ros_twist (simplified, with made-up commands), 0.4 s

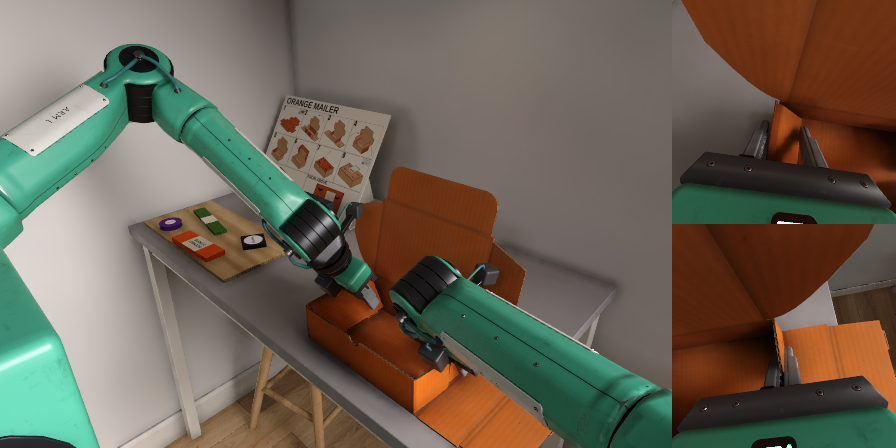R 619 -134 21, 49 0 -87, -1 -100 0, 2. L 629 79 40, 55 0 -84, -3 -100 -2, 43. Base. Camera 122 -395 525, 62 65 -44, 72 -69 -2

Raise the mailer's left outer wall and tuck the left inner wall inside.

right_twist: {linear: {x: 0.000, y: 0.000, z: 0.000}, angular: {x: 0.00, y: 0.00, z: 0.00}}
right_gripper: {position: 0.000}
left_twist: {linear: {x: 0.003, y: 0.004, z: -0.016}, angular: {x: 0.20, y: -0.02, z: 0.01}}
left_gripper: {position: 0.027}
cmd_vel: {linear: {x: 0.000, y: 0.000}, angular: {z: 0.000}}
